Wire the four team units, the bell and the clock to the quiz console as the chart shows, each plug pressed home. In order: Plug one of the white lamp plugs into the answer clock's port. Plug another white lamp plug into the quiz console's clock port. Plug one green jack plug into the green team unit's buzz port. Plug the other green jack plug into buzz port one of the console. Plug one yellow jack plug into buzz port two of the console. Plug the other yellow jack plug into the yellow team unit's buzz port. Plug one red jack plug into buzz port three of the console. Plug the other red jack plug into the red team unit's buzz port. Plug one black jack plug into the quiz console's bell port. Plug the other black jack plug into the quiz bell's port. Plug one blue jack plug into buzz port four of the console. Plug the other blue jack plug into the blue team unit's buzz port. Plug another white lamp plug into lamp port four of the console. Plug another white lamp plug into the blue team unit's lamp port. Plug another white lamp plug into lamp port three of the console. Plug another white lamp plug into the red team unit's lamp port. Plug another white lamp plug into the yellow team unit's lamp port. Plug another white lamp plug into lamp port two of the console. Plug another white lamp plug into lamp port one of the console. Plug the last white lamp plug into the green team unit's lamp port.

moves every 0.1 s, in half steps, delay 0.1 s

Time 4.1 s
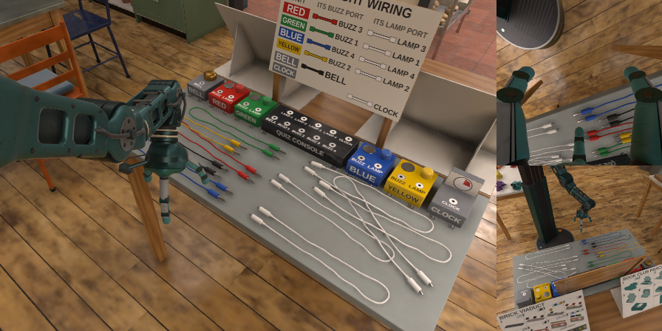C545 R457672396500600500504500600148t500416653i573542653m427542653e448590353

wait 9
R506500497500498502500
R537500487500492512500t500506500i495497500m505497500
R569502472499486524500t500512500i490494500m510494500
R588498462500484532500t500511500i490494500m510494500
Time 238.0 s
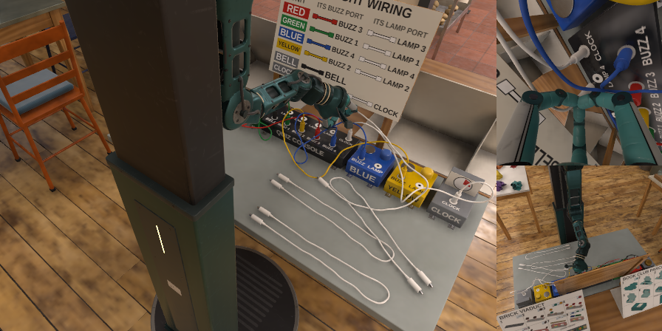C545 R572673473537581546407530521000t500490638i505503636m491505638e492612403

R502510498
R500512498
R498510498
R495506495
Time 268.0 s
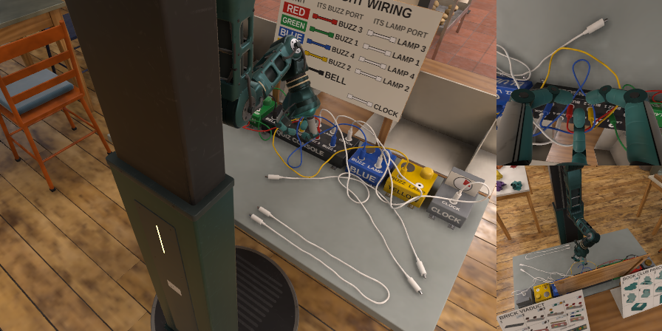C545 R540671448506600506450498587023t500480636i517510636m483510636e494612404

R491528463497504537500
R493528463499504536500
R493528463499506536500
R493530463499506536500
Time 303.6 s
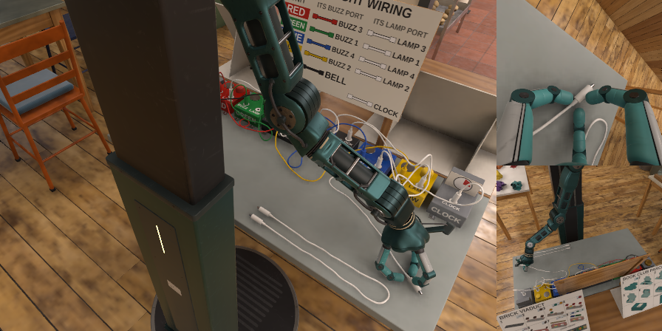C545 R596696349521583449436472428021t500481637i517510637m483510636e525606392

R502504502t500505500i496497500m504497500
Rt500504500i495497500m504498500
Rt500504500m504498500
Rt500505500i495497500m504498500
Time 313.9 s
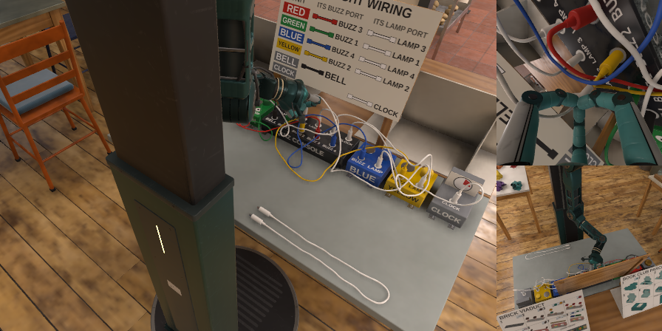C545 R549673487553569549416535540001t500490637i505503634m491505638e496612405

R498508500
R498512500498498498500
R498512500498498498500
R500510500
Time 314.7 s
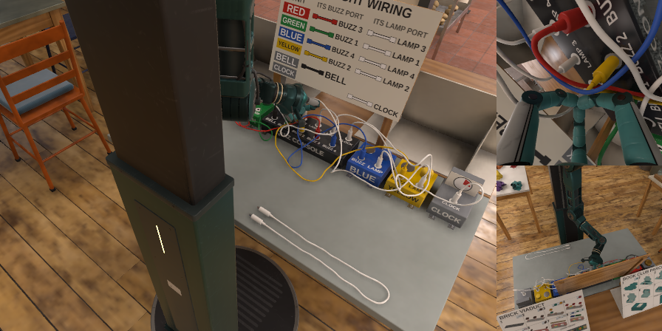C545 R549676487552569550415536538001t500490637i505503634m491505637e496612407

R500518500t500518485i483490483m522487478
R500520498t500520483i481489480m524486475
R499524496
hold
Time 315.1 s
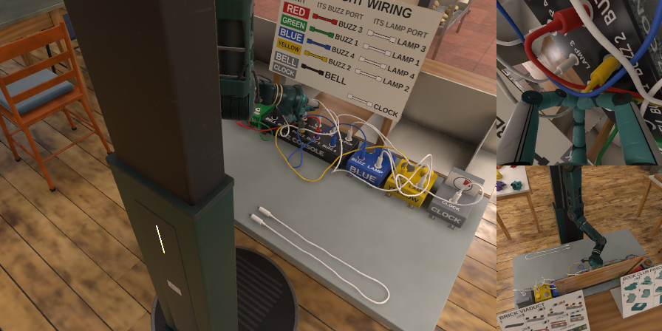C545 R549678487553569550415537539001t500490637i505503634m491505637e496612408

R502516498
hold
hold
R500506498498500500500t500519484i482489481m523486476
R500498498500500500500t500512489i489494489m516491484
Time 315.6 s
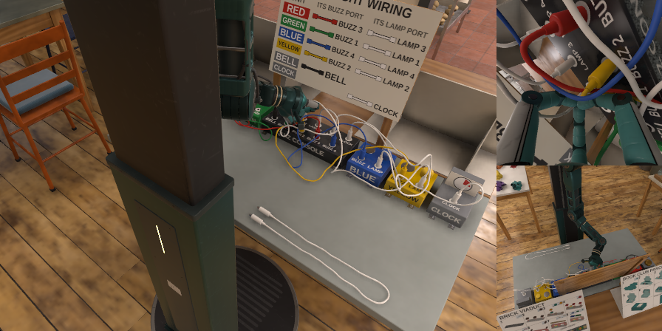C545 R549678487553568550415537539001t500490637i505503634m491505637e496612408

R500494500t500499496i502501498m502499494
R500492498t500491499i512507502m493504499
R490482489t500489500i513508503m491505500
R477474477t500489502i514508504m491505502
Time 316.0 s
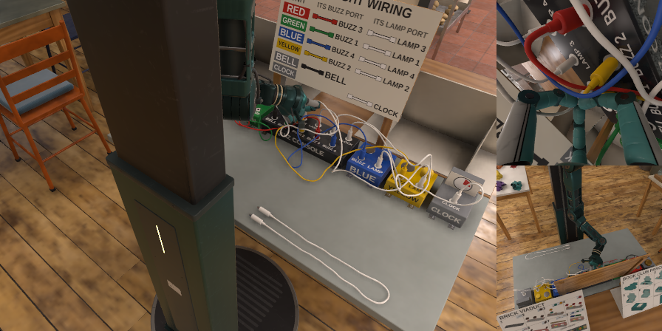C545 R549677487553568550415537539009t500486635i509505634m489506635e496612407

R467462468t500496501i510506502m496502501
R467456464500502502500t500501500
R483458462499512508500t500502500i502501501
R501462462496522517500i497498500
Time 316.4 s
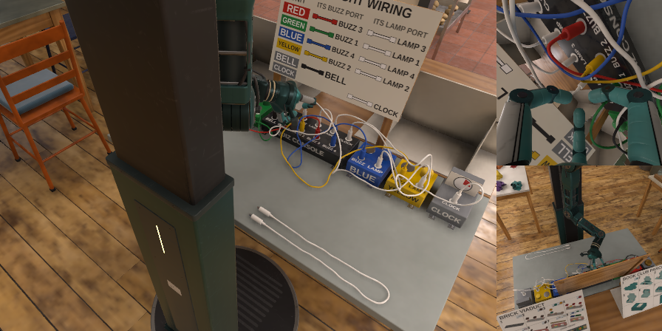C545 R543669480553569550416536540027t500480637i521512637m483510637e496612398

R508470458495526525500
R506478457494524527500i496498499
R504490455494522529500
R502498453494522529500
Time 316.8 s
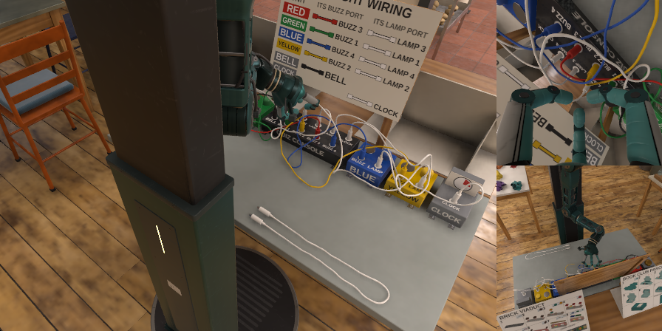C545 R544664471547579538418523553023t500480637i518510637m483510637e495611394

R499506452494522529500
R499514452492522529500
R501520451492520531500
R501524451494520531500
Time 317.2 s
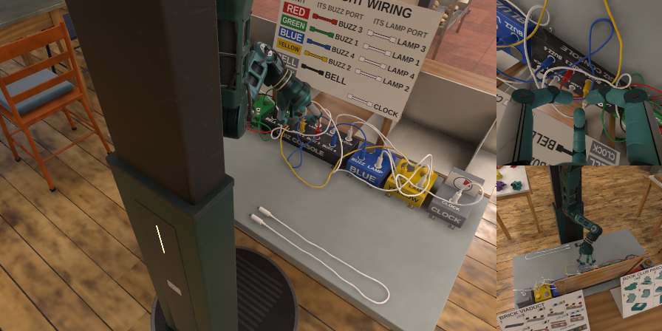C545 R543666460534590528424509565023t500480637i517510637m483510637e492611392

R499526448494522529500
R499526448494524527500
R498526444496524529500
R498524444496524529500
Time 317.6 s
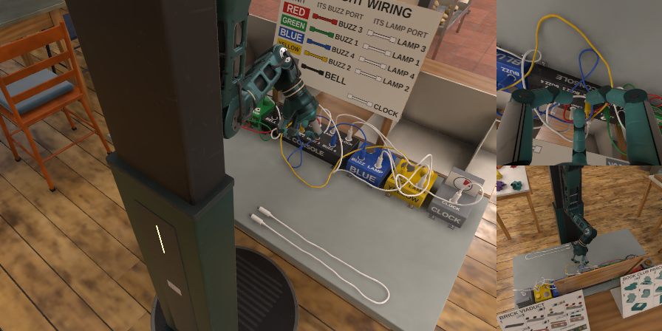C545 R543671449518596520435496576023t500480637i517510637m483510637e489611394

R496522442496524529500
R494518440496522529500
R491516435498522529500
R489516433498524527500
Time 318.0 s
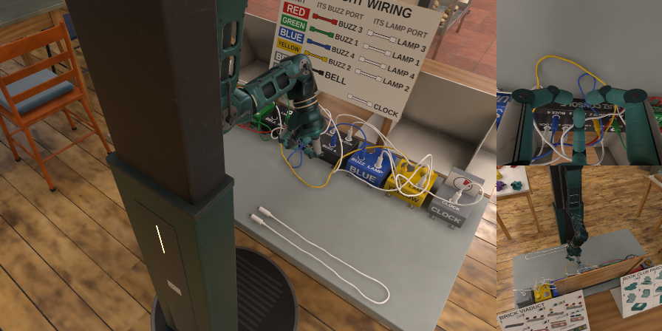C545 R542676437500599517450485586023t500480637i517510637m483510637e485611396

R482516430498524527500
R480516426498524529500
R475518425500524528500
R473520425500524526500
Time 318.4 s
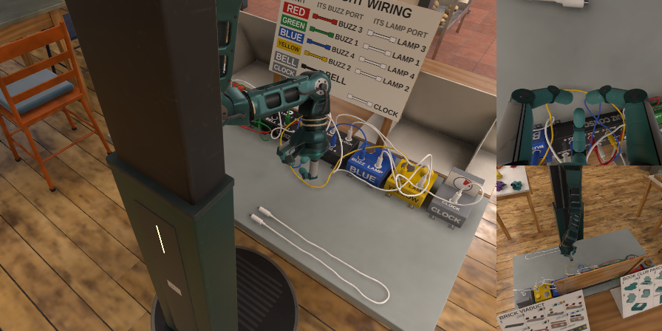C545 R537679422483597518470477593023t500480637i517510637m483510637e482611400

R469520424500526526500
R467520422500526526500
R465518420501528524500
R462514418501528524500
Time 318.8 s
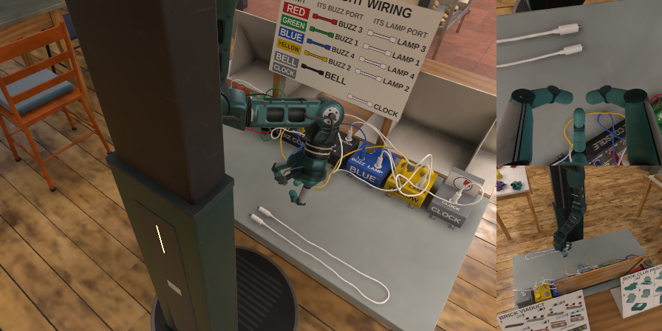C545 R530683406469592524493472596023t500480637i517510637m483510637e482611406

R458510417499528524500
R456506417499526522500
R462500429499522518500
R468498446500516514500
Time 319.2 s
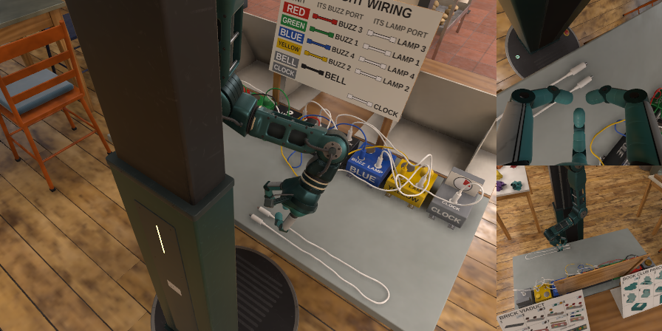C545 R520685388460585535519471594023t500480637i517510637m483510637e489612410

R482498470499508508500
R494500489
R502502498
hold
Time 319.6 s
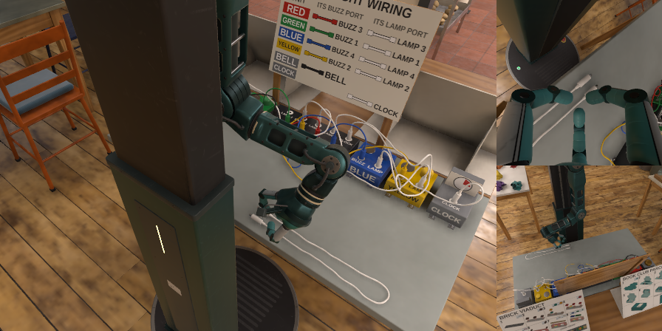C545 R518684384458583536524471593023t500480637i517510637m483510637e491612410

hold
hold
R486522512
R471542526
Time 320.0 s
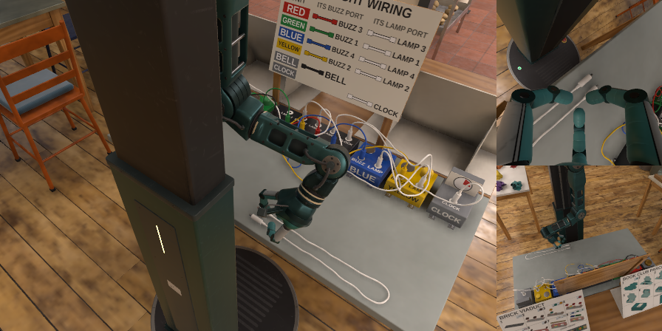C545 R518685384458584536523472593023t500480637i517510637m483510637e491612410

R470546528
R478536519
R487526510
R493520505
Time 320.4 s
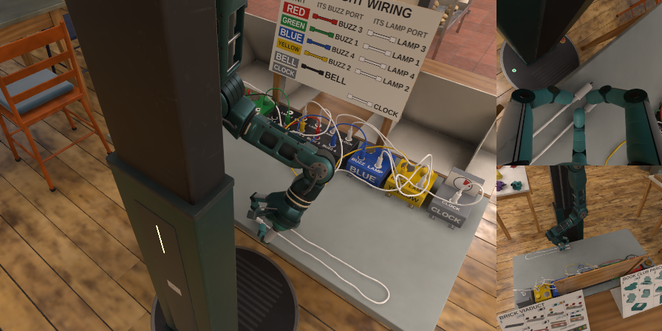C545 R513694389458583536523472593023t500480637i517510637m483510637e488612411

R498512502500498500500
R498506500
R498504500
hold
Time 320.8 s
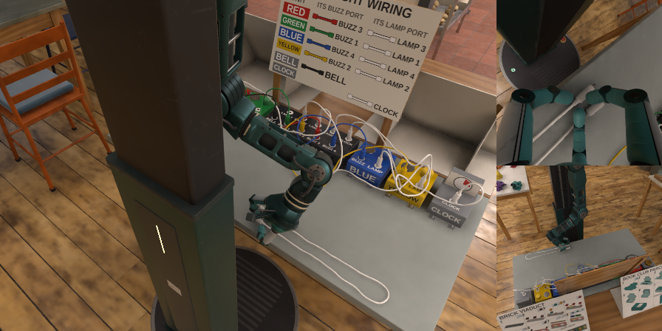C545 R512696389458584536522471593022t500480637i517510637m484509636e488612411

hold
R496504501t500505500i496497500m503498501
hold
Ri496497500
Rt500504500i495497500m504498500
